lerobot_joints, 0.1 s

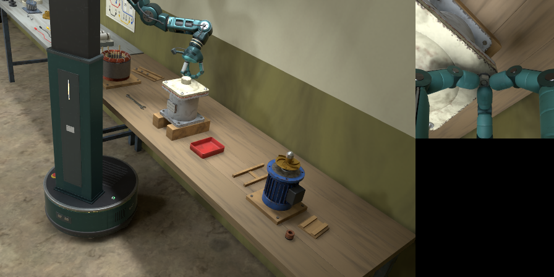R joints 80 41 53 -38 -109 -71, 101 -489 224, 0 -1 -100, 96 -28 0, 10, tips 0 -16 137, 13 8 135, -7 4 137. Torso joints 834. Base. Camera -1611 -1150 986, 82 25 -51, 37 -92 13
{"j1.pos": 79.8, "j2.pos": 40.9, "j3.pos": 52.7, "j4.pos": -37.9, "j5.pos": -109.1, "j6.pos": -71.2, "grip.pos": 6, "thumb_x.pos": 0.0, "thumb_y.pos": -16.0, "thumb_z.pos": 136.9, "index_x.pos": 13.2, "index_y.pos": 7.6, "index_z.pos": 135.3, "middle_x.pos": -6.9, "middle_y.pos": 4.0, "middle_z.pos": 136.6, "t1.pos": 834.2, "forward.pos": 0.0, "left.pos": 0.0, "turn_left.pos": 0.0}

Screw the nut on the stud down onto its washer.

{"j1.pos": 81.7, "j2.pos": 48.9, "j3.pos": 36.2, "j4.pos": -27.6, "j5.pos": -115.2, "j6.pos": -45.3, "grip.pos": 0, "thumb_x.pos": 0.0, "thumb_y.pos": -0.9, "thumb_z.pos": 126.9, "index_x.pos": -1.6, "index_y.pos": -0.7, "index_z.pos": 124.0, "middle_x.pos": 6.1, "middle_y.pos": -4.1, "middle_z.pos": 123.1, "t1.pos": 834.2, "forward.pos": 0.0, "left.pos": 0.0, "turn_left.pos": 0.0}
